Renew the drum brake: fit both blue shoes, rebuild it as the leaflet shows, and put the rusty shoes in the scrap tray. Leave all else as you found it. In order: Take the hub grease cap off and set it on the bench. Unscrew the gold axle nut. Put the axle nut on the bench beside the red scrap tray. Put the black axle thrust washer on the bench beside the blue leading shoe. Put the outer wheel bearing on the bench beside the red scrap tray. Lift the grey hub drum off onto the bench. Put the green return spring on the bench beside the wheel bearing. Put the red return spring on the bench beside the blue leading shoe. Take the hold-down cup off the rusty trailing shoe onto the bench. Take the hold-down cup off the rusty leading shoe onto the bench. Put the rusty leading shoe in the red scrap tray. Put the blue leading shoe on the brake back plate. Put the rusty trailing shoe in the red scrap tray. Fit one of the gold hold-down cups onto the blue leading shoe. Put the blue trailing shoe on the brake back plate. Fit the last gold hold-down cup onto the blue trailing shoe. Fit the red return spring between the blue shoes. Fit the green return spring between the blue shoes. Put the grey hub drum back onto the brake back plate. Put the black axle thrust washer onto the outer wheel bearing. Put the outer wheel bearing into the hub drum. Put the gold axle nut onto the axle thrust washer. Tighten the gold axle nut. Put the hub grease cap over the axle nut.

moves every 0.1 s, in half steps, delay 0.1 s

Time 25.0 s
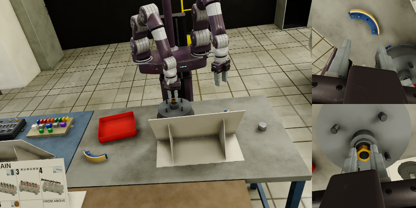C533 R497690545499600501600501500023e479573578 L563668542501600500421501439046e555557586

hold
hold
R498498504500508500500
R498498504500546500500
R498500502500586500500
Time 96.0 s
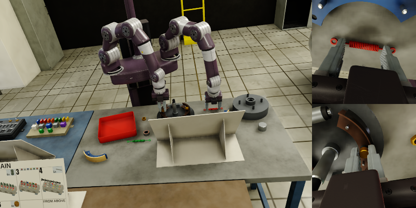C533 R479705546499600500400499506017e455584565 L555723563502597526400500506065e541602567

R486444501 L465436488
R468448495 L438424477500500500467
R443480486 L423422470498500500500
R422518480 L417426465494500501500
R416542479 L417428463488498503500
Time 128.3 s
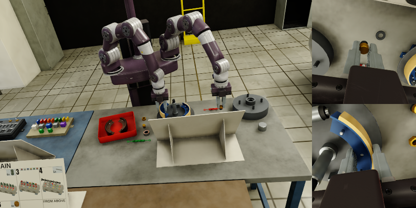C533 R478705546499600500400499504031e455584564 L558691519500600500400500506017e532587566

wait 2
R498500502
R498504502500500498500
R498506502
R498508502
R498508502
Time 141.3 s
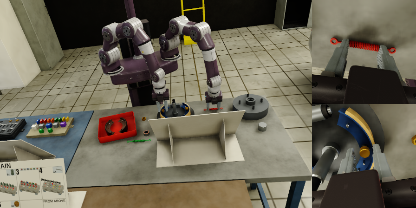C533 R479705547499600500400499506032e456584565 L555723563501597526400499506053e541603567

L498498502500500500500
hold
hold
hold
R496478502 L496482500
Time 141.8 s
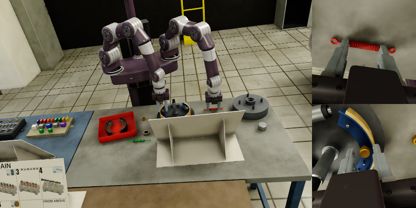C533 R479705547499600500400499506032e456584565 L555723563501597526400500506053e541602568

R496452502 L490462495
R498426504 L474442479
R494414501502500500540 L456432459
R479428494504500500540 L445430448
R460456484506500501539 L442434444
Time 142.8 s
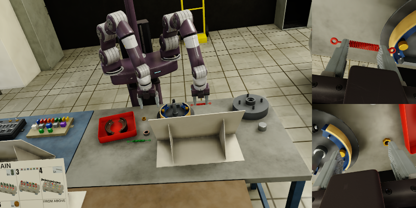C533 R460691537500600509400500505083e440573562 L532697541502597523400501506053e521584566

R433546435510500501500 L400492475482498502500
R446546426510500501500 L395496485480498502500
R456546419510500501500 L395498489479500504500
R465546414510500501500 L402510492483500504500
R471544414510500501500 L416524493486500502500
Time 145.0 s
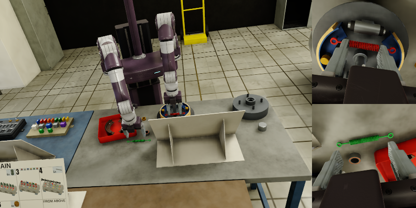C533 R441710504501597526400500506083e428601531 L496704534500600500400500505053e498583565

L500510504
L500510502
L500510502
L502510502
L500508502
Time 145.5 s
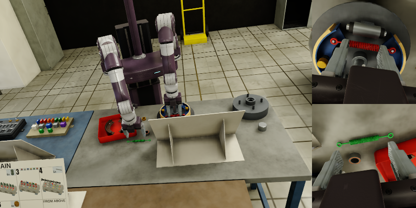C533 R441710504501597526400500506083e428601531 L496707534500600500400500505053e498586563

L500506502
hold
hold
R501512508
R502530514500498500500
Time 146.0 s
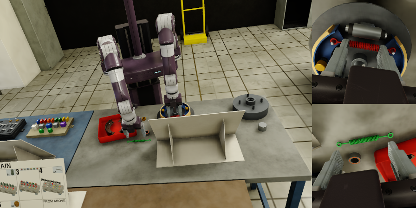C533 R441710504501597526400500506083e428601531 L496708534499600500400499505053e498586563

R502550518
R500560518
R501550512
R501530506
R500512502
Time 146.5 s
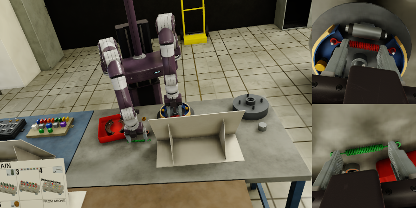C533 R441723507501596526400499505083e430609529 L496708534499600500400499505053e498586563

hold
hold
R500498502500500500460 L500500502500500498512
R500498502500500500460
R500498502500500500460
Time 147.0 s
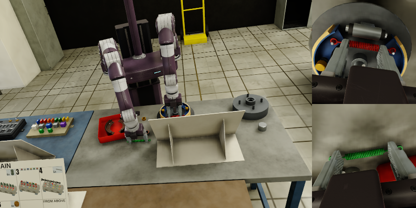C533 R441725507501597526400500505071e430611529 L496708534499600500400499505055e498586563

R500498502500500500490
R500498502500500500490
R500498502500500500490
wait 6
R500496502 L502500504
hold
hold
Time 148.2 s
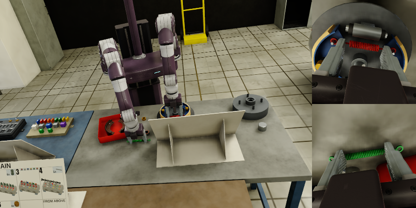C533 R441724507501597526400500505071e430611529 L496708535500600500400500505065e498586563

hold
R504478504 L500480502
R509454509498500500500 L504462500500504500500
R529436527492500501500 L523450496500518500500
R551428546488500501500 L547452493500532500471
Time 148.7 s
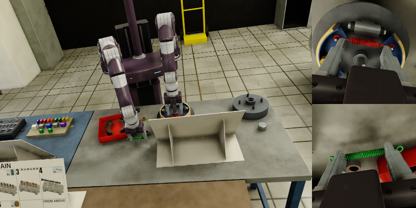C533 R443718509501597524400500505071e430606531 L497703534500600500400500508065e498583565

R565426553488500501500 L572460486500550500500
R571430556488498501500 L589472479500564500500
R571432556488498501500 L597482476500570498500
R568432558488500501500 L599488476500572498500
R568432560486500501500 L599490478500574498500
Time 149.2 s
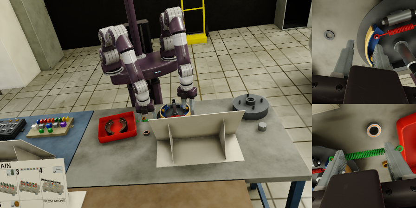C533 R460699522500599511400499505071e440586547 L518694529499600500418499558036e510579568

R568432560486498501500 L599490478498574498500
R568434560490498499500 L599488478498572498500
R572438562494500499500 L599488476498572498500
R578456565 L595490476498570498500
R579478569 L587492479498564498500
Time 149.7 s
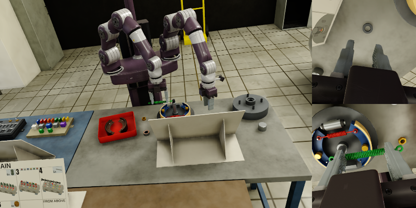C533 R479682538499600499400499504071e445572566 L545692523499600500473500596036e525583567

R575508566 L566494485500550496500
R566538559 L541496490500532496500
R544572541 L519496496498516498500
R522594524
R507586511
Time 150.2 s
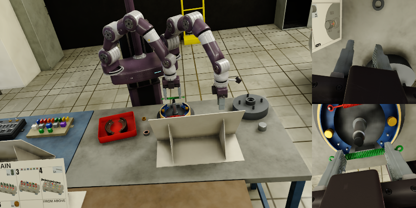C533 R496695553498600500400498504071e460581572 L558691520500600500506500600036e533588566

R502562504
R500532502
hold
hold
hold
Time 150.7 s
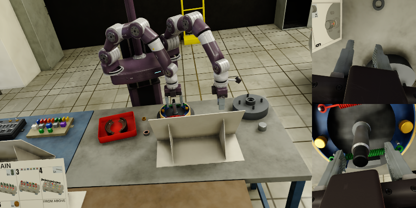C533 R497703553499600500400499504071e464587571 L558691520500600500506500600036e532588566

hold
hold
L496498500
R496500500 L494496499
hold
hold
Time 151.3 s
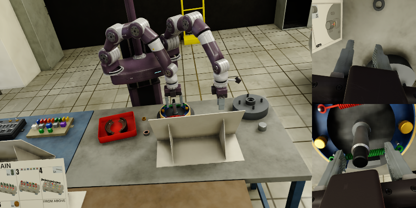C533 R497704553499600500400499504071e464587571 L557691519500600500506500600036e532588566

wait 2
R498500500
R496502500
R496506500498500500500
R496508502
R498508502
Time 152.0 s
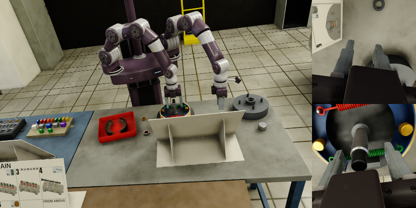C533 R497705552499600500400499504071e464588570 L557691519500600500506500600036e532588566

R498510502
R498510502
R498510502
R498510502 L498498502
R498508502
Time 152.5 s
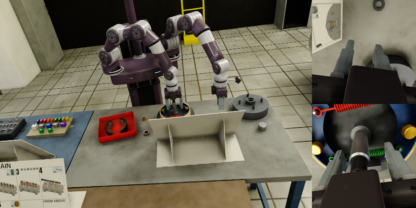C533 R497708553499600500400499504071e465590570 L557691519500600500506500600036e532588566

hold
hold
R498502502500500500512
hold
hold
hold
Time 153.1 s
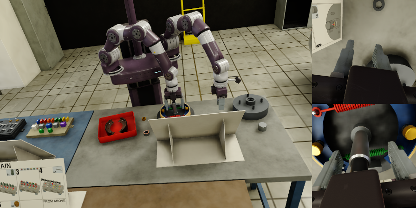C533 R497708553499600500400499504083e465591570 L557691519500600500506500600036e532588566

R496494502 L498496502500494500500
R496474502 L498490502500478500500
R498446500500498500500 L498484502500466500500
R498416502500492500500 L496482502500462500500
R498404502500480500460 L496484502500466500500
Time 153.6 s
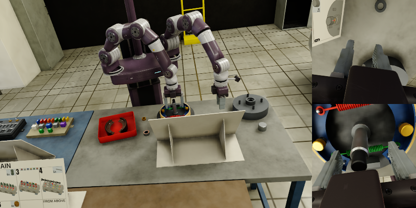C533 R497703552499600500400499503083e463587571 L558689519500600500491500600036e532587566

R498414502500460500460 L498490502
R498436502502444500460 L498496502500496500500
R498460502502432502500
R498478502500426502500
R498490502500426500468 L500498500500500498500
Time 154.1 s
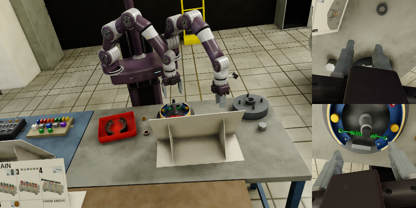C533 R497683552499600500410499457053e455574575 L557688519499600500476500597036e532586567

R498494502500426500500
R498496502500424500500
R498498502500424500500
R498498502500424500500
R498498502500426500500
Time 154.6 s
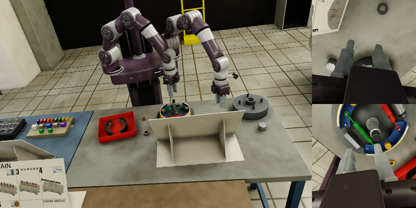C533 R497682552499600500454500411036e455574575 L558688519500600500476500597036e532586566

R498498502500426500500
R496498502500430500500
R496496502500444500500
R498496502500464500500
R498496502500484500500
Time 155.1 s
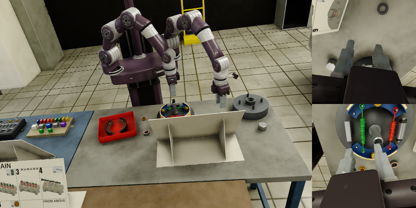C533 R497682553499600500517501401036e455574575 L558688519500600500476500597036e532586566

hold
hold
hold
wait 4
B500501499
B501507496
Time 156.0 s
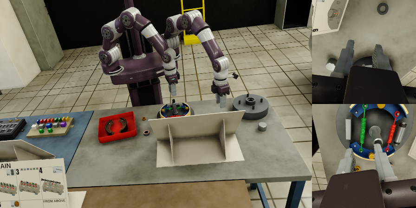C533 R497682553499600501524501403036e455574575 L558688519500600500476500597036e532586566

B502517492
L502498502 B503527487
B504535483
B505543479
L502500502 B506551475
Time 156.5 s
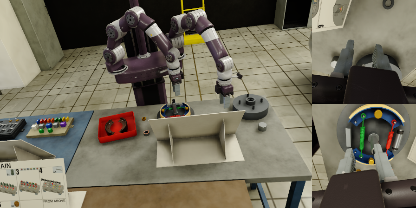C533 R504682552499600501520501402036e464574576 L564687517501600500480500598036e540586565

B507556472
B508559471
B508562470
B508563469
B508562469
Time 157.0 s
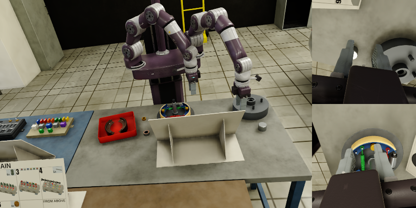C533 R527682550499600501510501400036e489574578 L583688508500600500490500600036e564586559

B508559471
B507556472
B506551475
B505543479
B505536482
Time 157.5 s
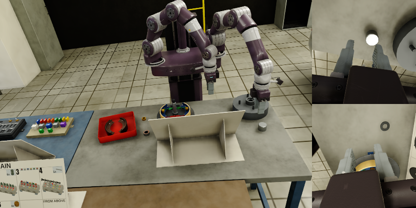C533 R550682545499600501499501400036e515574577 L601688497500600500501500600036e587586550

R494498503 B504527487
L494496501500500500500 B502517492
B500507496
hold
L495496506
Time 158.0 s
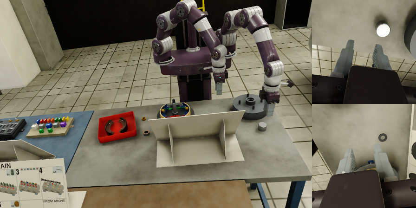C533 R559682542499600501494501400036e525573576 L608688492500600500505500600036e596586545

hold
hold
hold
hold
hold
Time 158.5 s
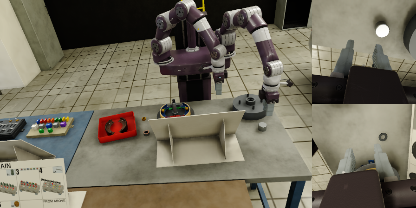C533 R559682542499600501494501400036e525574576 L608688492500600500505500600036e596586545

hold
hold
R506502505 L502502518
R515508508 L508506539
R529516513 L515510564
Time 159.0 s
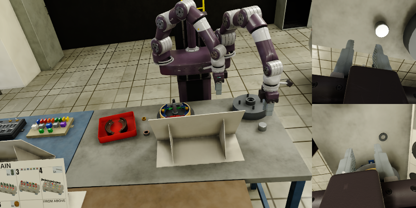C533 R559682542499600501494501400036e526574576 L608688494500600500505500600036e597585546

R540522516 L519512584
R550526519 L522516595
R554528520 L522516595
R554528520 L520516593
R554528520 L520516593
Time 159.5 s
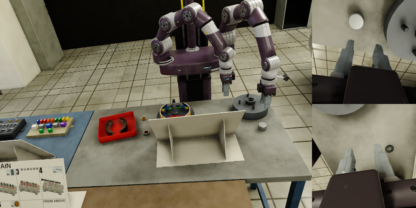C533 R571689546498600501494501400036e534581576 L613692515500600499505501600036e601579555

R556530520498500498500 L522516595
R554530520 L522516595
R552528520 L522516595
R546524517 L521516589
R533518514 L514512572
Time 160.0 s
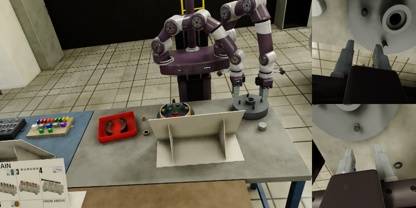C533 R586697551498600500494500400036e545591577 L620697540500600499505501600036e607576565

R519510508 L509508549
R510502503 L503502524
R502500502 L499500508
L498498502
hold
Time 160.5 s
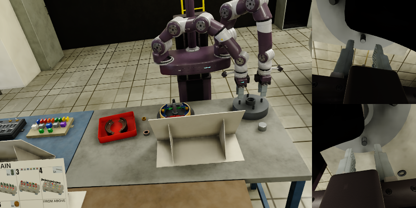C533 R591700553499600500494500400036e548595578 L623699551500600500505500600036e610576569

R498500502 L500500502
R500510500500498500500 L502512500
R500524500 L502524500
R500542500500498500500 L502540500
R500552500 L500550500
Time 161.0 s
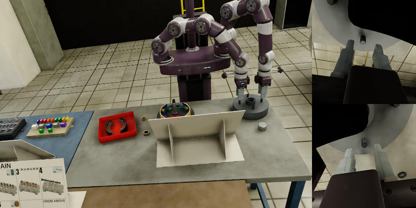C533 R591703553499600500495500400036e549597578 L623702551500600500505500600036e612578567

R498542500 L498542500
R498524502 L498524502
R498510504 L498510504
hold
R498498502
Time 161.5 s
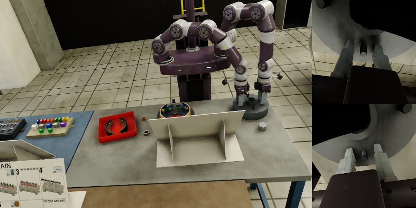C533 R592712552499600500496500400036e551604576 L623712551500600500505500600036e615586562

R498498502498500498464 L498496500500502500464
hold
R498498502500500500500
hold
hold
